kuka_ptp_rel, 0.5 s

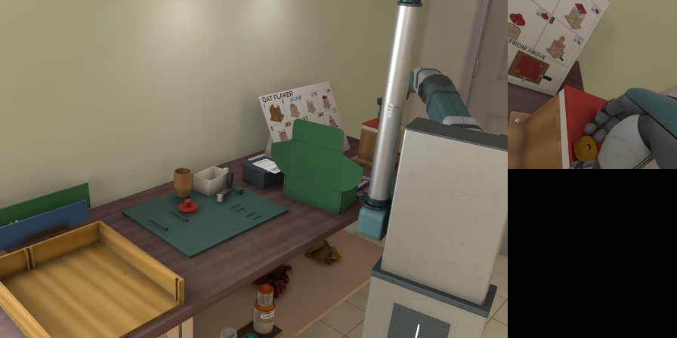R joints -31 66 41 32 -10, 743 419 986, 12 -5 -99, 78 63 6, 37, tips 15 20 124, 21 73 125, 4 72 125. Torso joints 666. Base. Camera -1190 -148 1613, 78 48 -40, 54 -84 5

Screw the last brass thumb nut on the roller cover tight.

PTP_REL {A1 -0.54, A2 -1.73, A3 3.95, A4 -4.07, A5 -12.57}
GRIP(7.8)
SET_thumb({thumb_x 1.3, thumb_y 14.9, thumb_z -1.1})
SET_index({index_x 0.0, index_y -15.1, index_z -1.1})
SET_middle({middle_x -0.1, middle_y -12.9, middle_z 0.0})
